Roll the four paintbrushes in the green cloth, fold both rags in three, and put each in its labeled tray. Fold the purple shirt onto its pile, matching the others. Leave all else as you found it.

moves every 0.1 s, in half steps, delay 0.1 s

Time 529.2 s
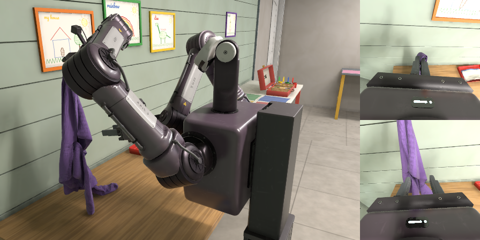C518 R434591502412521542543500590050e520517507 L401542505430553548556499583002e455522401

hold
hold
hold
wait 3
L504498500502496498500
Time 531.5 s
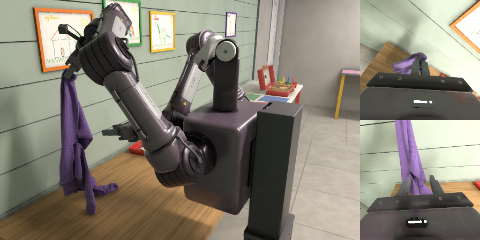C518 R434591502412521542543500590050e520517507 L401542505437569536513463592002e460517412

L504496500509486486500
L504498500509486486500
L504500502509484486500e507496518
L504498502509484486500
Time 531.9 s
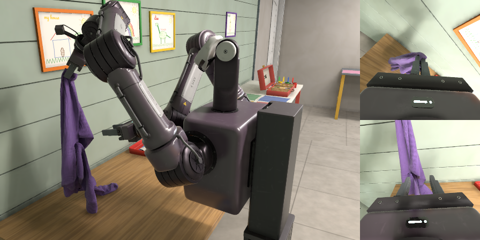C518 R434591502412521542543500590050e520517507 L401542505441573534498456590002e462516415

L506496502510486488500e509496516
L506498500510484488500
L504498500510482490500
L504500500510482490500e505498516
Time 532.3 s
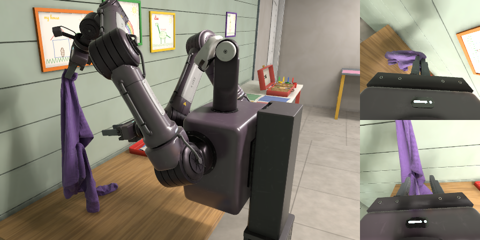C518 R434591502412521542543500590050e520517507 L401542506444576533482451585002e464515417

L502500502510482492500
L504496502510482492500e507496514
L504498500510482492500
L504498500510480492500
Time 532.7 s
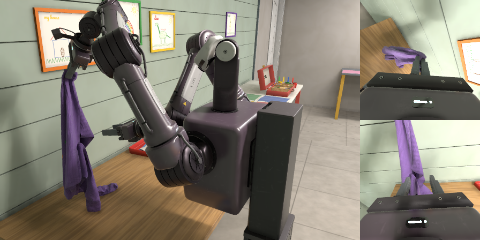C518 R434591502412521542543500590050e520517507 L401543506446578531467446578002e465515420

L504498500510480492500e507500516
L504498502510482492500
L506498502510482492500e507500514
L504498500510482492500
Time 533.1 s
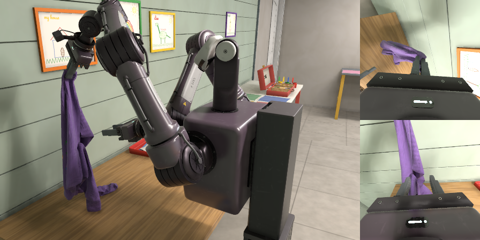C518 R434591502412521542543500590050e520517507 L401543506447579529453444568002e466514422

L504498500510482492500
L504500500510482490500e505500516
L504500500510480490500
L504498500510480492500
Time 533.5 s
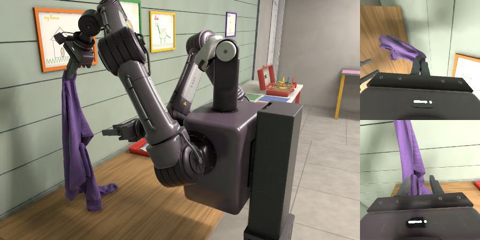C518 R434591502412521542543500590050e520517507 L402543506449581528440443556002e467514424

L504498502510482492500e503500514
L504498502510482492500
L506498500510482492500
L504498500510480492500e506500512
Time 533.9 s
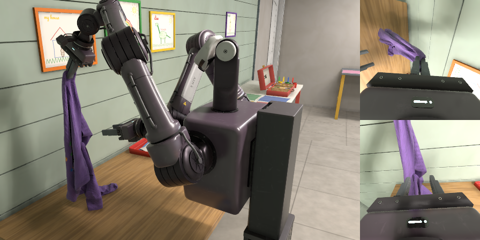C518 R434591502412521542543500590050e520517507 L402543506450583526429444542002e468514426

L502498500510480492500
L504498500510482492500
L506500502510482492500e503502514
L504500502510482492500
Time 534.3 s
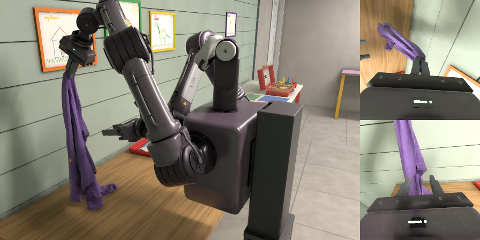C518 R434591502412521542543500590050e520517507 L402543506452584526420446527002e469514428

L504498500510482492500e505502514
L504498500510480490500
L504498500510482492500
L504498502510484492500e498502508
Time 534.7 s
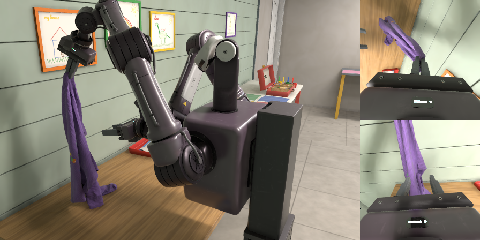C518 R434591502412521542543500590050e520517507 L402543507455586525414451511002e470514430

L504498500508484492500
L506498500506488494500
L504500500506490496500
hold
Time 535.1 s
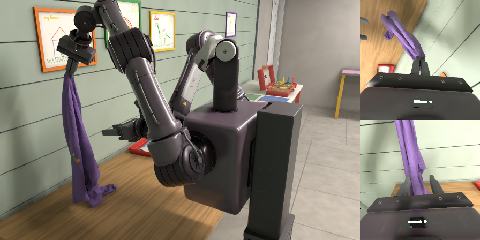C518 R434591502412521542543500590050e520517507 L402543507457587525410456499002e470515431

hold
hold
hold
hold
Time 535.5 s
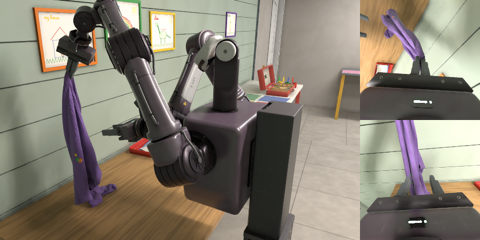C518 R434591502412521542543500590050e520517507 L402543507457587526410457496002e470515431

hold
hold
hold
hold
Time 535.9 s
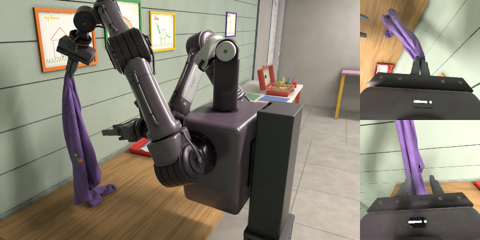C518 R434591502412521542543500590050e520517507 L402543507457587526410457496002e470515431

hold
hold
hold
hold
L504498500498502502500
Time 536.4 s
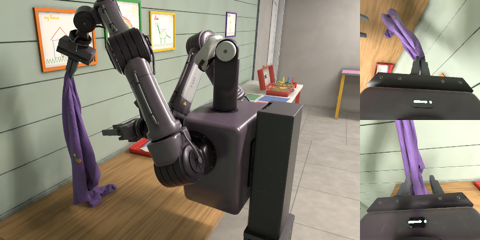C518 R434591502412521542543500590050e520517507 L402543507457587526410457496002e470515431

L504498500494510506500e508496500
R502500498 L504496498490518510500
L504496498488522510500
R502502498500500498500 L502496498488524510500
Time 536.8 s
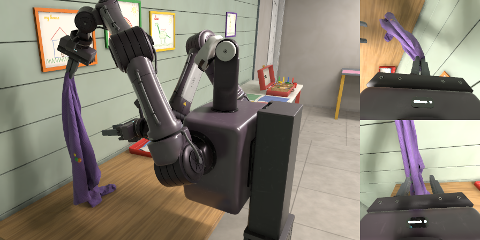C518 R434591502412521542543500590050e520517507 L402543507455586525412452507002e471514430

L502498498488524512500
R502500498498498500500 L502498498488524512500
R502500498498498500500 L504498500488524512500
R502502498 L504498500488524512500
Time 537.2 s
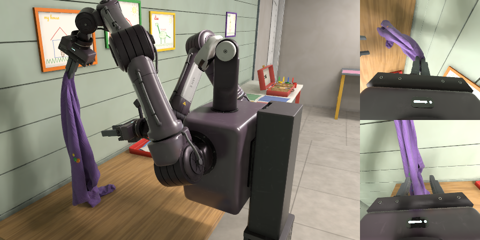C518 R434591501412522542543500590050e520517507 L402543506453584526420447527002e472513428

R502502498500498498500 L504496500486524513500
L504496498486524513500e494502494
R502500500 L504498500488524512500
R502502498 L502498498488524512500
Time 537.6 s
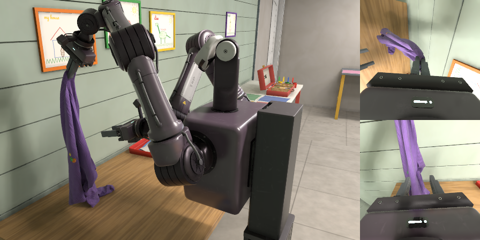C518 R434592501412523541542500591050e520517508 L402543506450582527432443546002e472512426

L502498498488524512500
R502500498498498498500 L504496498488524512500e490504494
R502500498 L504496498486524513500
R502500500 L502496500486524513500e490502494
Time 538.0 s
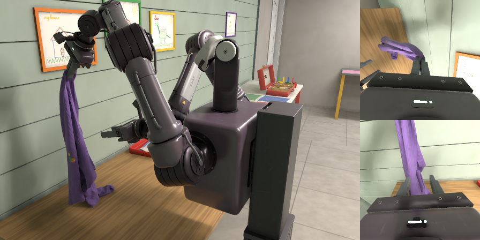C518 R433592500412524540541500591050e519517508 L402543506448580529447443563002e472512422

R502500498 L504496500488524512500
R502502498 L504498498488522512500
R502502498500498498500 L504498498488524512500e494502492
R502500498 L504498500488524512500e486506493
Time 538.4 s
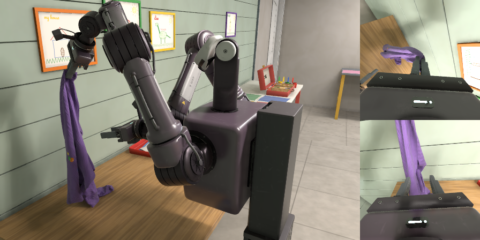C518 R433593500412525540541500591050e519517508 L402542506446578531465446576002e471512420

L504498502488524510500
R502500500 L502498500486522513500e490504494
R500500498498498500500 L504496498488520512500
R500502498 L504496500488518512500
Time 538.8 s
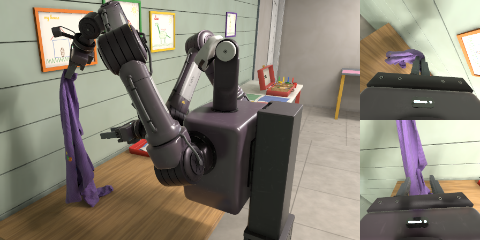C518 R433593500411525539540500592050e519517509 L401543506445576533484451586002e469513417

R502502500500500498500 L504496500491516514500e488506494
R502500500500500498500 L504498500491516514500
R498500500 L502498500488518512500
R498502500500498500500 L504498500488518512500e492502494
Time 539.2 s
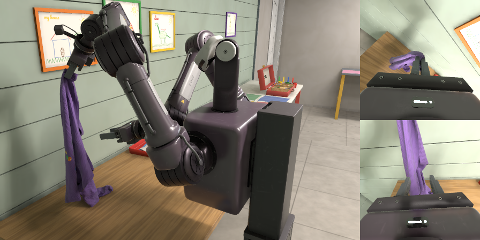C518 R432594499411527538539500592050e519517510 L401542505442574534499457590002e467514415

R500502498500498498500 L504498500491516514500
L502496500491516514500e490506492
R500500500 L504496500491516514500
R500502500498500500500 L504498500490516512500
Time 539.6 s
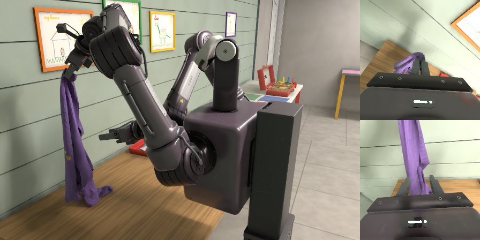C518 R432594499411528537538500592050e519517511 L401542505439570536515466593002e466514412

R500502500498498498500 L504498502488516512500e492504494
R500502500 L504498502489516514500
R500502500 L504498502491518514500e488508492
R500502498 L504496500490518512500
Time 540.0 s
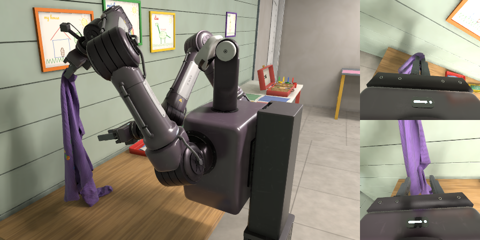C518 R431595499411529536538500593050e518517512 L401542506437567538530476592002e465515410

R500500498500500498500 L504496498490516512500
R500500498500498498500 L504496500489516514500e490504492
R502502500 L504498502489516514500
R500502500 L504498502490516512500e486508493
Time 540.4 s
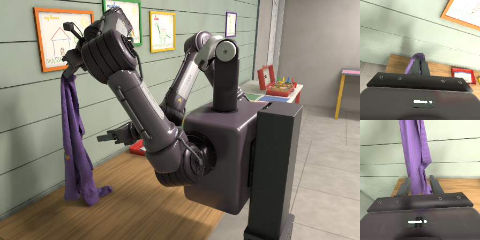C518 R430595499411530535537500593050e518518512 L401542505435564541543486589002e464516407

R500502498498500498500 L504498500490518512500
R500500498 L504498500490516512500e488508492
L506496500494510508500
hold
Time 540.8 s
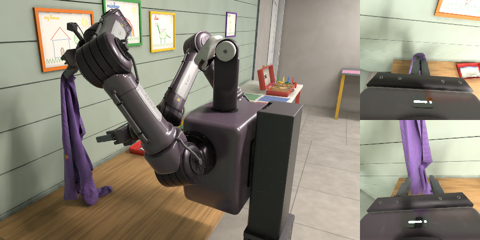C518 R429596498412531535537500593050e518518513 L401542505435562544554497584002e461517405

L504496502
hold
hold
hold
R502500502 L504498502
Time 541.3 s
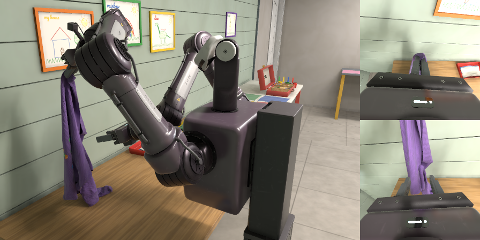C518 R429596499412531535537500593050e518518513 L401542506435562544555497584002e461517404

hold
R504500502
L504498502
hold
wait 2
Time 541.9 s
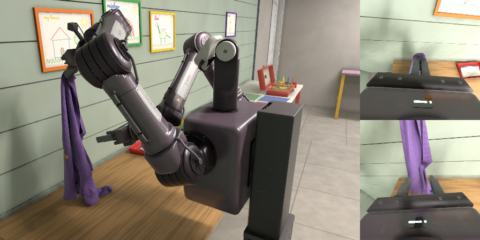C518 R429596499412531535537500593050e518518513 L402542506435562544554497584002e461517405

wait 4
R504498510500492500506
R505498522500486500500
R505498536500480498500
R506498542500476498500e542504611
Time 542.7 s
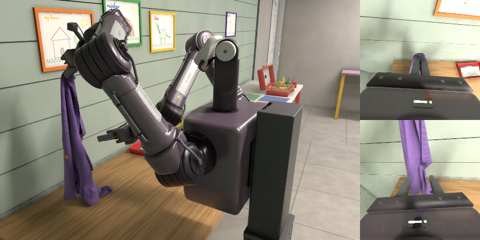C518 R429596502409531529530500595050e520517518 L401542506435562545555497584002e461517405

R508498542500474498500e549522634
R508498542500474498500e559538642
R508498542500474498500e569552638
R509498540500474498500e577566625
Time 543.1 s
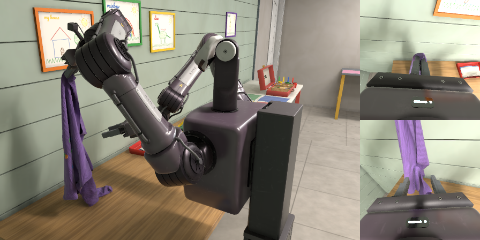C518 R430596511406533511512500599056e530521545 L402542506435562544555497584002e461518405

R509496540500474498500e580576609
R507496538500474498500e575580589
R503496534500474500500e565578570
R497498530500474500500e550574554
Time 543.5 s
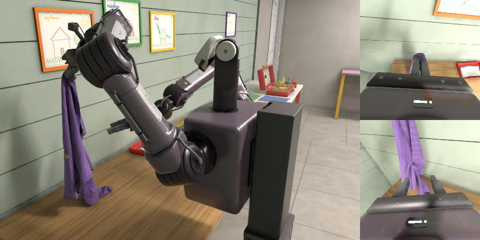C518 R431596520406534493493500600056e547536568 L402542506435562544555497584002e461518404

R491496522500474500500e531564539
R487496514500474500500e515552527
R480496509500474502500e501544520
R478496507500474502500e493538516
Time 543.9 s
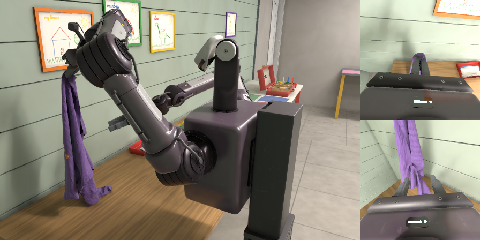C518 R428595525409534475474500596056e555550578 L402542506435562544554497584002e461517405

R478496505500474502500e486534513
R480496505500474502500
R480496505498476502500
R478496505498476502500
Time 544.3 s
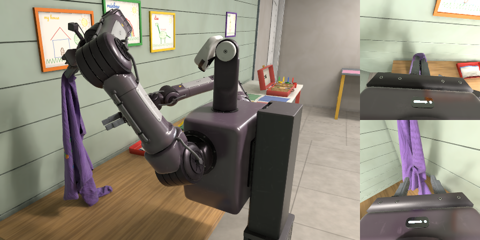C518 R423595527415532458455500589056e554557580 L402542506435562544554497584002e461518404

R480498505500474500500
R480496507500474500500
R482496507500478502500
R484496505500480502500
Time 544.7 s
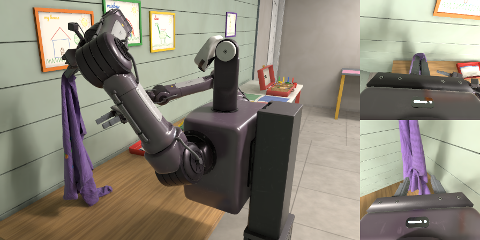C518 R418594529425532442439500579056e547558580 L402542506435562544554497584002e461518404

R488496502498484500500
R492498500500488500500
R496498500500494502500
hold
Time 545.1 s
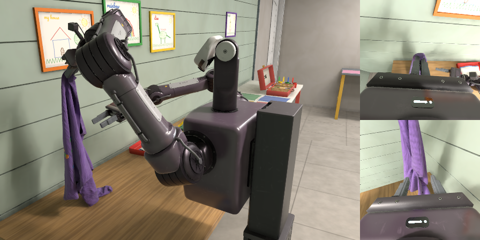C518 R416594530432531434431500572056e542559579 L402542506435562544554497584002e461518404

hold
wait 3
R500498498
R500498496
R500498496
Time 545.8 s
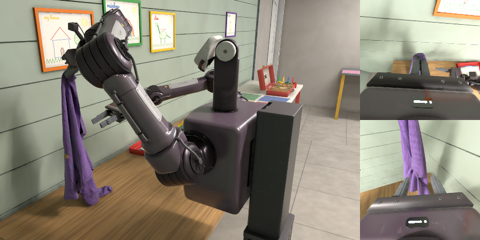C518 R415594530431531434431500572056e541559579 L402542506435562544554497584002e461518404

hold
hold
hold
R492502488
R481506475
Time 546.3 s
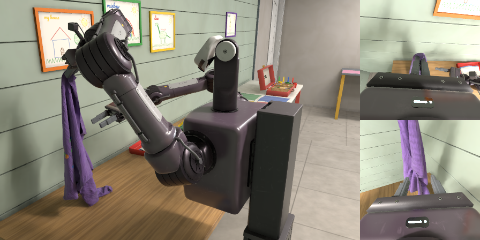C518 R415594530431531434431500572056e541559579 L402542506435562544554497584002e461518404

R471512465
R465514461
R465512461
R471512463e455498482
